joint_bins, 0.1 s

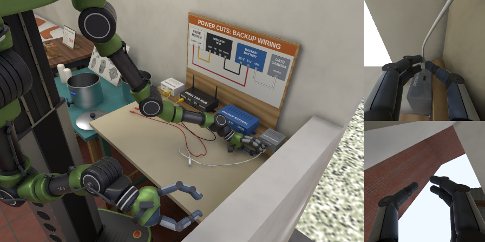R joints 1 -19 141 -16 -57 -52, 531 -202 324, 93 35 -8, -26 81 53, 22, tips 0 -20 146, 12 19 147, -12 19 147. L joints 26 19 52 59 -40 -88, 718 345 56, 92 -38 9, 13 10 -99, 3, tips 0 9 145, 12 -13 146, -12 -10 148. Torso joints 695. Base. Camera 593 -575 865, -20 77 -61, 96 27 2

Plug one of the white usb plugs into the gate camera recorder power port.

128 128 128 128 128 128 45 128 128 128 128 128 128 128 128 128 129 129 125 132 128 125 0 128 128 128 128 128 128 128 128 128 128 128 128 128
